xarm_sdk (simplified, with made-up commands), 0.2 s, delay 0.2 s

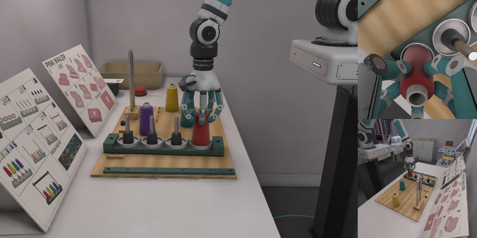R 483 107 123, 0 0 -100, -2 -100 0, 39, tips 0 -27 146, 26 -8 146, 16 22 146, -16 23 146, -26 -8 146. Base. Camera 562 1058 471, -1 -94 -35, -100 1 1
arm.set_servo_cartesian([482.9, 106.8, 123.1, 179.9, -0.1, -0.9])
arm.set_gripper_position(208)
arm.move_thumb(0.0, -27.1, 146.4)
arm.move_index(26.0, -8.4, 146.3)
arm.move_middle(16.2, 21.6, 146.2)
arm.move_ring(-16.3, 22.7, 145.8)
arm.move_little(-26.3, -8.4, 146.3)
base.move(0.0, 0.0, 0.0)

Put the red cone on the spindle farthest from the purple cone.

arm.set_servo_cartesian([483.0, 106.4, 124.3, 179.8, -0.1, -1.7])
arm.set_gripper_position(221)
arm.move_thumb(0.0, -28.1, 146.4)
arm.move_index(27.9, -8.6, 146.5)
arm.move_middle(17.7, 22.5, 146.5)
arm.move_ring(-17.9, 23.7, 146.1)
arm.move_little(-27.3, -8.3, 146.3)
base.move(-0.1, 0.1, 0.0)
